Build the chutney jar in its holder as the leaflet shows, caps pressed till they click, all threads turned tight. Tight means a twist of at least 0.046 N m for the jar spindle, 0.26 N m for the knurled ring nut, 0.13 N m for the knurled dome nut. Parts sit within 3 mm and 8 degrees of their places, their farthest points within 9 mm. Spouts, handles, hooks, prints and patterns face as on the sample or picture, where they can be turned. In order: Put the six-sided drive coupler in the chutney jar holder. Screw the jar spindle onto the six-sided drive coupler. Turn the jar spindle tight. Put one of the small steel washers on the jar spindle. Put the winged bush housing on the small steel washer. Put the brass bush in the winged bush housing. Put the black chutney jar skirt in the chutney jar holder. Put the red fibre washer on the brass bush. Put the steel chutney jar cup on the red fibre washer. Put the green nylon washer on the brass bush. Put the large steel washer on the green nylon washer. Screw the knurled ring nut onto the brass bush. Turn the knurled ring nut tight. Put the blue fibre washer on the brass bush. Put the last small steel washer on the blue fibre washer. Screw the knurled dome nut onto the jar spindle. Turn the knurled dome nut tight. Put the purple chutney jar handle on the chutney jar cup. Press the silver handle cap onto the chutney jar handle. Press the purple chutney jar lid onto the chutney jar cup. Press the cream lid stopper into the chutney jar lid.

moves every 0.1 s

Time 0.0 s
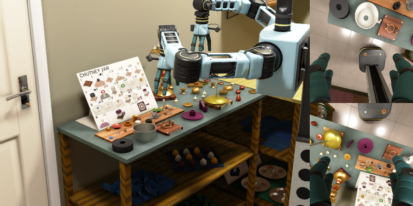C522 R555642775500600500458500409112t519434631i519566631m481566631r481434631e623598809 L515657693500600500542500591112t519566631i519434631m481434631r481566631e532614619

R501499499 L501499499
B502503497
B509511489
L500500499 B518522477
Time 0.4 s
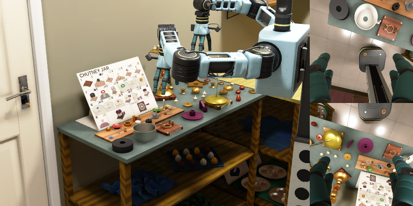C522 R555642776500600500456500410112t519434631i519566631m481566631r481434631e622598808 L513657694500600500544500590112t519566631i519434631m481434631r481566631e529614619

B528532467
R495501497 B535540458
B540545453
B542548449
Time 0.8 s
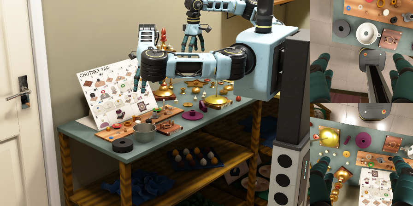C522 R544642776500600500446500416112t519434631i519566631m481566631r481434631e617598801 L492658700501600500555500584112t519566631i519434631m481434631r481566631e504614624

B542548449
B540545452
B535539458
B528532467
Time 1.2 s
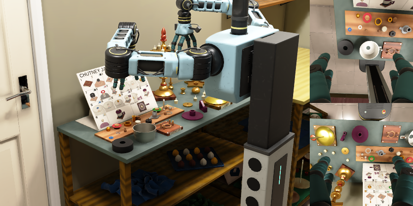C522 R534642778500600500435500424112t519434631i519566631m481566631r481434631e610598794 L473658710501600500565500576112t519566631i519434631m481434631r481566631e473614634

B519522477
L505498500 B509511488
hold
hold
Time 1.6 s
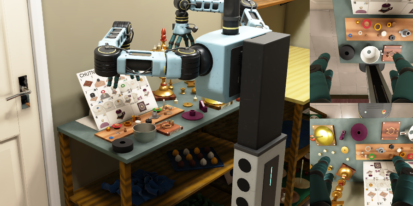C522 R533642779500600500433500426112t519434631i519566631m481566631r481434631e608598792 L470657713500600500568500574112t519566631i519434631m481434631r481566631e464614638

hold
hold
hold
hold
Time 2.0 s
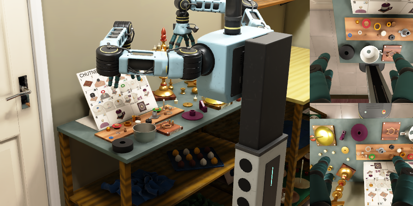C522 R533642779500600500433500426112t519434631i519566631m481566631r481434631e608598792 L470658713500600500567500574112t519566631i519434631m481434631r481566631e464614638

hold
hold
hold
hold
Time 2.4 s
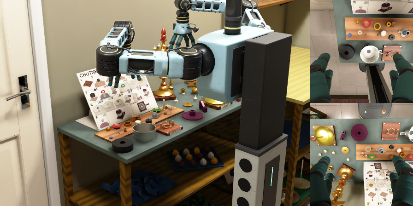C522 R533642779500600500433500426112t519434631i519566631m481566631r481434631e608598792 L470657713500600500567500574112t519566631i519434631m481434631r481566631e464614638

hold
L502500501499498499500t500492500i500508500m500508500r500492500
L505499504499496499500t500488500i500512500m500512500r500488500
L509498509497492497500t500489500i500512500m500512500r500488500
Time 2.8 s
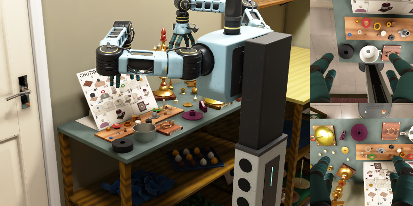C522 R533642779500600500433500426112t519434631i519566631m481566631r481434631e608598792 L471657714501600499566500575098t519557631i519442631m481442631r481558631e464614638

L513498514496488495500t500489500i500511500m500511500r500489500
L515498517495485494500t500489500i500511500m500511500r500489500
L517498520495483493500t500489500i500511500m500511500r500489500
L517498520496482492500t500489500i500511500m500511500r500489500
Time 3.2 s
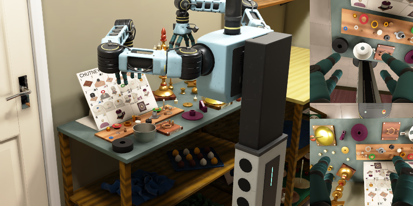C522 R533642779500600500433500426112t519434631i519566631m481566631r481434631e608598792 L475657720508599494553500585073t519544631i519455631m481455631r481545631e465613646

L517498520496482492500t500489500i500511500m500511500r500489500
L517499520496482492500t500489500i500511500m500511500r500489500
L517500521496482491500t500490500i500511500m500511500r500489500
L517507521497482491500t500495500i500505500m500505500r500495500
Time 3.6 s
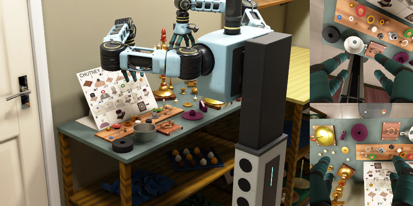C522 R533642779500600500433500426112t519434631i519566631m481566631r481434631e608598792 L481657726519598492535500594047t519531631i519467632m481467632r481533632e466614654

L517516521498482491500t500496500i500505500m500505500r500495500
L516530520498482491500t500496499i500505499m500505499r500495499
L516542520499482491500t500491498i500513497m500513497r500487497
L516551519499482491500t500500499i500502500m500502500r500498500
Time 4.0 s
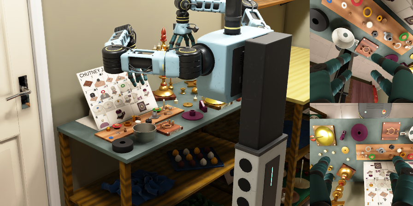C522 R533642779500600500433500426112t519434631i519566631m481566631r481434631e608598792 L486666733530595495516500599033t519524630i519475630m481475630r481525630e467618659

L516555519500482491500t500503500
L515557519500482491500t500504501i500496501m500496501r500504501
L515558519501482491500
L515558519501482491500
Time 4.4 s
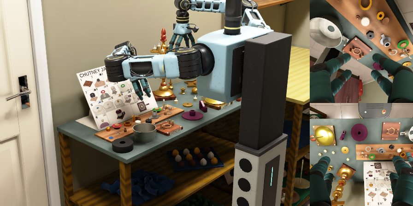C522 R533642779500600500433500426112t519434631i519566631m481566631r481434631e608598792 L491684740540591501496501600040t519528631i519472631m481472631r481528631e469628662

L515558519502481491500
L514556518502482491500
L513553516502483492500
L511542513502486494500
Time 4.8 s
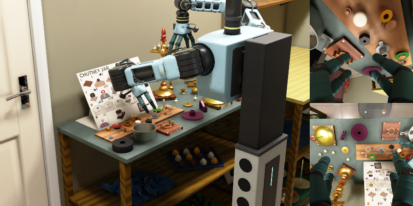C522 R533642779500600500433500426112t519434631i519566631m481566631r481434631e608598792 L495702746548587511477501597040t519528631i519472631m481472631r481528631e473638665

L508531509502490496500
L504517505502494498500
hold
L501502500
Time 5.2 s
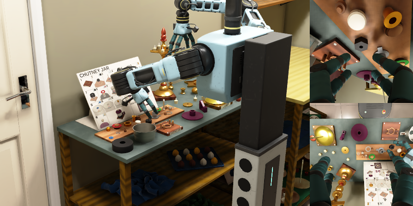C522 R533642779500600500433500426112t519434631i519566631m481566631r481434631e608598792 L497708749550585515470500595040t519528631i519472631m481472631r481528631e475643666

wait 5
L501499498
hold
hold
L500499498
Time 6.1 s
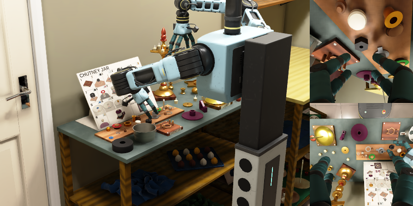C522 R533642779500600500433500426112t519434631i519566631m481566631r481434631e608598792 L497708748550585516470500595040t519528631i519472631m481472631r481528631e475643665

hold
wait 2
L501502499
L502506499
L502513499500500499500
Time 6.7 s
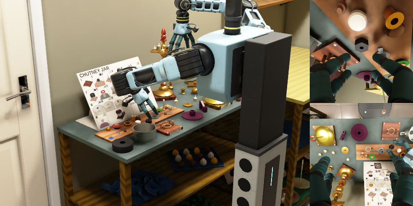C522 R533642779500600500433500426112t519434631i519566631m481566631r481434631e608598792 L497709748550585515470500595040t519528631i519472631m481472631r481528631e475643665

L501518499
L501517499
L501514499
hold
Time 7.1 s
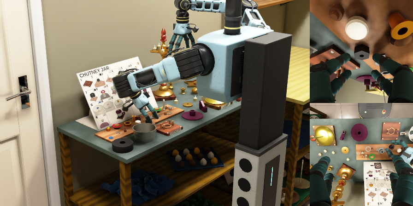C522 R533642780500600500433500426112t519434631i519566631m481566631r481434631e608598792 L497714748551585515470501595040t519528631i519472631m481472631r481528631e476645666

L500504499
hold
Lt500494500i500506500m500506500r500494500
Lt500498500i500503500m500503500r500497500
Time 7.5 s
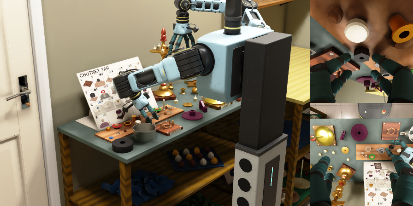C522 R533642779500600500433500426112t519434631i519566631m481566631r481434631e608598792 L497715748550585515470500595035t519525631i519474631m481474631r481526631e477646667

Lt500495499i500509498m500509498r500491498
Lt500495500i500505500m500505500r500495500
Li500504500m500504500r500496500
Lt500496501i500503501m500503501r500497501
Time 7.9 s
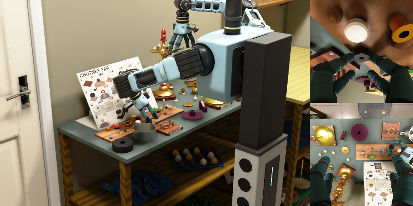C522 R533642779500600500433500426112t519434631i519566631m481566631r481434631e608598792 L497715748550585515470500595025t519521631i519479631m481480631r481520631e477646667

Lt500499499i500503499m500502499r500498499
Lt500495498i500510497m500508497r500492497
Lt500491496i500516494m500513495r500487495
Lm500513495r500487495
Lt500489497i500516495m500510497r500490497
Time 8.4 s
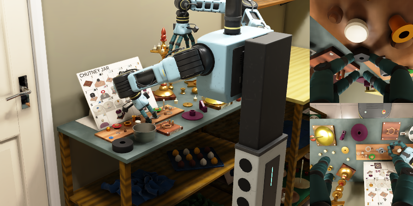C522 R533642780500600500433500426112t519434631i519566631m481566631r481434631e608598792 L497715748550585515470500595023t519520630i519481631m481491627r481509627e477646667

Li500516494
Lm500503499r500497499
hold
hold
L501497499
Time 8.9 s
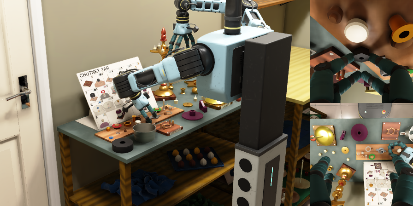C522 R533642779500600500433500426112t519434631i519566631m481566631r481434631e608598792 L497715748550585515470500595022t519519631i519481631m481493627r481507627e477646667

L501495499
L500492499
L500490498
L502483497
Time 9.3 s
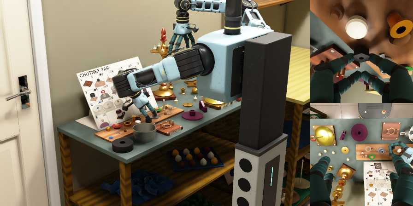C522 R533642779500600500433500426112t519434631i519566631m481566631r481434631e608598792 L497712748550585515470500595022t519519631i519481631m481493627r481507627e476645666

L507476495
L518473488
L531476480e487489480
L544485471
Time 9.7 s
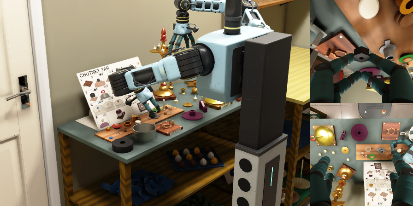C522 R533642780500600500433500426112t519434631i519566631m481566631r481434631e608598792 L503705745550585516470500595022t519519631i519481631m481493627r481507627e473642662

L552495466
L547504469
L536510476
L522509486
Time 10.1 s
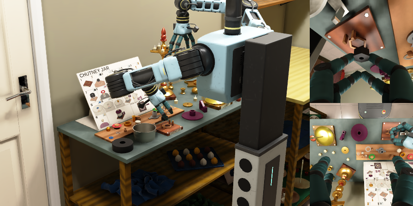C522 R533642779500600500433500426112t519434631i519566631m481566631r481434631e608598792 L517706736550585516470500595022t519519631i519481631m481493627r481507627e471642655

hold
L504502497
hold
hold
hold
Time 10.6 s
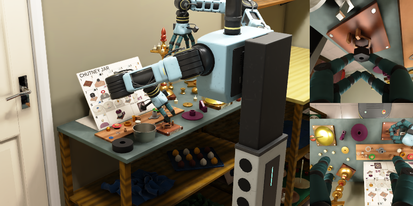C522 R533642779500600500433500426112t519434631i519566631m481566631r481434631e608598792 L518707735550585515470500595022t519519631i519481631m481493627r481507627e471643655

L500500499
L500503499
L500505499
L500506499499501500500
L500507499
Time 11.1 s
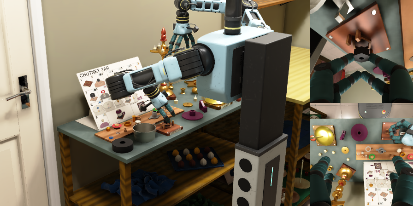C522 R533642779500600500433500426112t519434631i519566631m481566631r481434631e608598792 L518708735551585515470501595022t519519631i519481631m481493627r481507627e471643655

L500507499
L500507499
L501507499
L501507499
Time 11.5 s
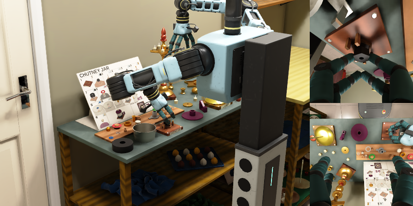C522 R533642779500600500433500426112t519434631i519566631m481566631r481434631e608598792 L518711735551585514471501596022t519519631i519481631m481493627r481507627e472644655

L501507499
L500507499
L500507500
L500506500
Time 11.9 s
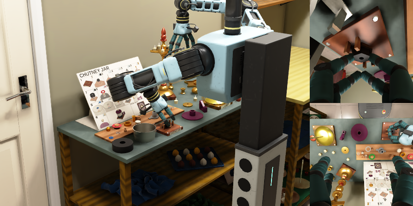C522 R533642779500600500433500426112t519434631i519566631m481566631r481434631e608598792 L518713735551585514471501596022t519519631i519481631m481493627r481507627e472645656

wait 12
L500500499
hold
hold
hold
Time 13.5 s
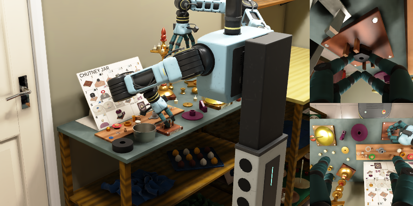C522 R533642779500600500433500426112t519434631i519566631m481566631r481434631e608598792 L518714735551585514471501596022t518519630i519481631m481493627r481507627e473646656

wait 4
R499499499500495500500t500507500i500493500m500493500r500507500 Lt500493498i500512496m500502499r500498499
R497499499501489501500t500512500i500488500m500488500r500512500 Lt500498500i500504499m500501500r500499500
R493499498501477501500t500511500i500489500m500489500r500511500 L501497499t500501500i500499500m500499500r500501500
R490499498501467502500t500511499i500489499m500489499r500511499 L501493499t500503500i500497500m500497500r500503500
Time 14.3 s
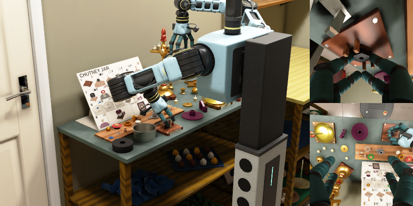C522 R532642779499600500440500420095t519445631i519556632m481556632r481444632e607598792 L518714735551585514471501596024t518520631i519480631m481493627r481507627e472646656

R488499497501458502500t500511500i500489500m500489500r500511500 L501482499t500505500i500495500m500493501r500507501
R487499497501454503500t500511494i500489496m500489496r500511496 L500471499t500507500i500494500m500487503r500513503
R488499496501451503500t500513487i500488489m500488489r500512489 L499461497500500501500t500503500i500497500m500487503r500513503
R489499496501450504500t500516482i500485484m500485484r500515484 L497455495500501502500t500503500i500496500m500486503r500514503
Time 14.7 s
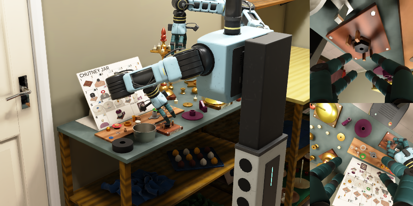C522 R528642779497600500484500401067t519460626i519543628m481543628r481457628e604600792 L518706735550585514471501596036t518526631i519474631m481482629r481518629e471643655

R490499496500450504500t500513486i500485484m500485484r500515484 L491456490499501504500t500514500i500485500m500478502r500522502
R491499497500450504500t500510490i500488488m500488488r500512488 L484460485498503506500t500526500i500474500m500470501r500530501
R492499497499451503500t500509495i500491492m500491492r500509492e494503500 L477472480497504509500t500529500i500470500m500468500r500532500
R493499497499450503500t500509497i500492495m500492495r500508495 L473482477497505510500
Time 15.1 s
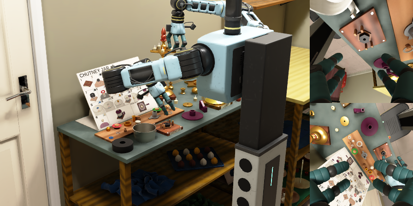C522 R525642778494600497538500408035t519475610i519527612m481527612r481473612e602602792 L514694731545588512473501596081t518550632i519453632m481454632r481546632e468636651

R494499498498450503500t500509499i500491497m500491497r500509497 L471491475497505511500
R495499498498450503500t500505500i500491499m500491499r500509499 L470496474497505512500
R496499499498450503500t500504499i500498498m500498498r500502498 L470498474497505512500
R497501500498450502500t500507496i500492495m500492495r500508495 L470499474497504512500
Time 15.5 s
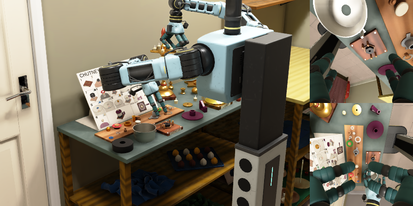C522 R523642777494599491581500441018t519483609i519518609m481518609r481482609e600603792 L504692723534594508478500597101t518559631i519441631m481442631r481558631e466631646

R498507502497450502500t500502499i500497499m500497499r500503499 L470499474498504512500m500499500r500501500
R498517502497450501500t500503498i500493497m500493497r500507497 L471500474498505512500
R498531503497451501500t500497502i500501502m500501502r500499502 L470499474498505512500
R498544504497451500500t500497502i500502502m500502502r500498502 L471500474498505512500
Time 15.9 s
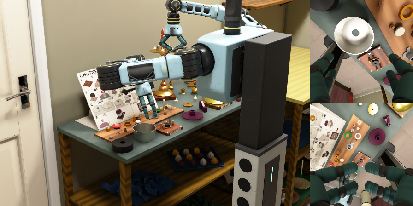C522 R522646778499599486600500492010t519487607i519513606m481513606r481487606e597607792 L494692715522597504483500598101t518559631i519441631m481441631r481559631e465628639

R498554506497450500500 L470499474498505513500
R498558507497450500500e486521498 L471499474498505513500
R498560508497450500500i500501501m500501501r500499501e484522497 L471499474498504512500e500489479
R498560509498450499500 L473500476499504511500e501491480
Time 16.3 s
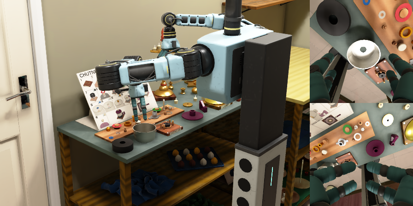C522 R521664780508598484589500545015t519484609i519516609m481516609r481484609e593614792 L484692707509600501488500599101t518559631i519441631m481441631r481559631e465626631

R497559510498450499500 L478499480499503509500
R497560511498450498500 L484500486499503507500
R496560512498450498500 L492500491
R495560513499450498500 L497500496
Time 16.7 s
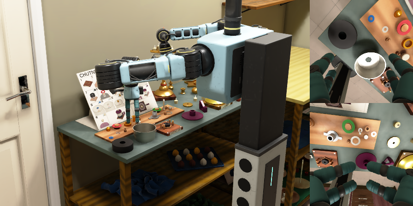C522 R520683784519598488553500585016t519484609i519516609m481516609r481484609e586621789 L478692702501600500491500600101t518559631i519441631m481441631r481559631e465624627

R494559513500452498500
R493555512500454499500 L500499499500500501500
R494545510500463499500
R496532507500472499500
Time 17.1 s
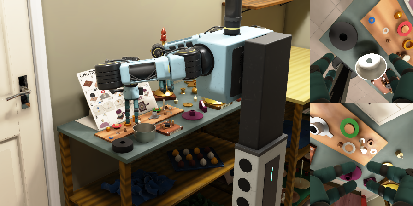C522 R517701788525597498505501600016t519484609i519516609m481516609r481484609e579629785 L477692701500600500491500600101t518559631i519441631m481441631r481559631e465624626

R498518504501484500500
hold
hold
hold
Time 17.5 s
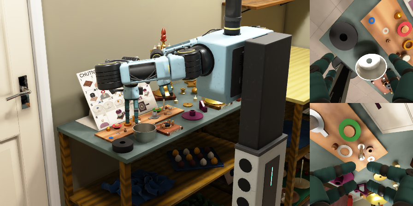C522 R517705789525597502491500600016t519484609i519516609m481516609r481484609e577630783 L477692701500600500491500600101t518559631i519441631m481441631r481559631e465624626

hold
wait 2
L502500501
R502498499
hold
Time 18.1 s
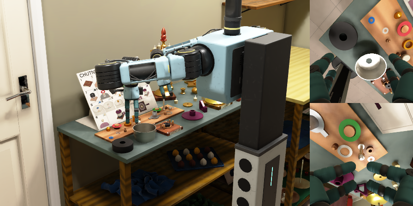C522 R517705789525597502491500600016t519484609i519516609m481516609r481484609e577630783 L477692701500600500491500600101t518559631i519441631m481441631r481559631e465624627

hold
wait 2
R501503500
R500507500
R500513500
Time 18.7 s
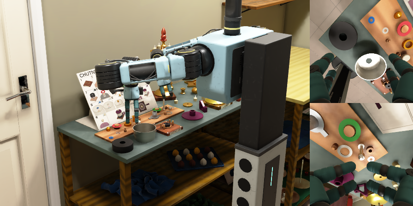C522 R517706789525597502491500600016t519484609i519516609m481516609r481484609e577631783 L478692701500600500491500600101t518559631i519441631m481441631r481559631e465624627

R501518500
R501518500
R501514500
R501508500
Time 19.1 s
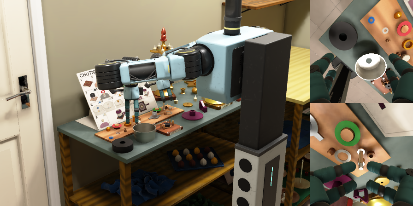C522 R516711789525597502491500600016t519484609i519516609m481516609r481484609e575633782 L478692701500600500491500600101t518559631i519441631m481441631r481559631e465624627

hold
hold
Rt500505500i500495500m500495500r500505500
hold
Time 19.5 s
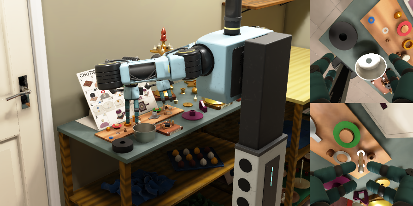C522 R517712789525597502491500600014t519485609i519515609m481515609r481485609e575634782 L478692701500600500491500600101t518559631i519441631m481441631r481559631e465624627

Rt500505500i500495500m500495500r500505500
Rt500505500i500495500m500495500r500505500
Rt500505500i500495500m500495500r500505500
Rt500499500i500500499m500495500r500505500
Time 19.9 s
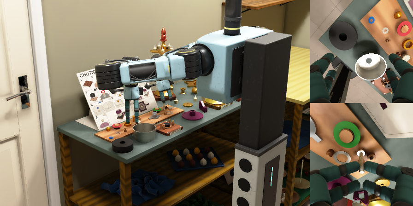C522 R517712789525597502491500600004t519491610i519511610m481509609r481491609e575634782 L478692701500600500491500600101t518559631i519441631m481441631r481559631e465624627

Rt500501499i500499499m500497500r500503500
Rt500503498i500496497m500499498r500501498
Rt500505497i500493496m500497496r500503496
Rt500505497i500492495m500495496r500505496
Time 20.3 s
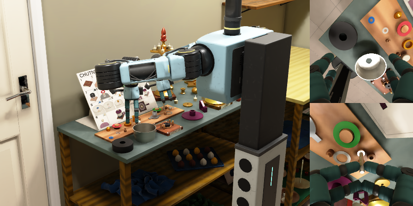C522 R517712789525597502491500600003t519491609i519511610m481507608r481493608e575634782 L477692701500600500491500600101t518559631i519441631m481441631r481559631e465624627

hold
hold
R501497499
R501495499
R502492499
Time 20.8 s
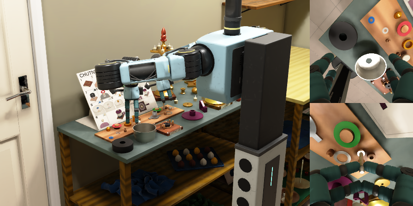C522 R516712789525597502491500600003t519491609i519510609m481506608r481494608e575634782 L478692701500600500491500600101t518559631i519441631m481441631r481559631e465624627

R502489499500499500500
R502484498500497500500
R501479495500493500500
R501481487500481500500
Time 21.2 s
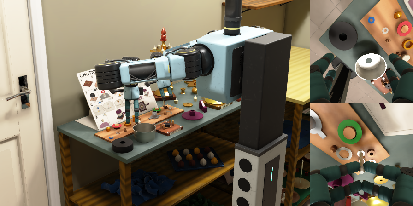C522 R517708789525597503489500599003t519491609i519510609m481506608r481494608e577631783 L478692701500600500491500600101t518559631i519441631m481441631r481559631e465624627

R501486477499468500500
R501492466500454500500
R500496459500444500500
R499498454500438500500
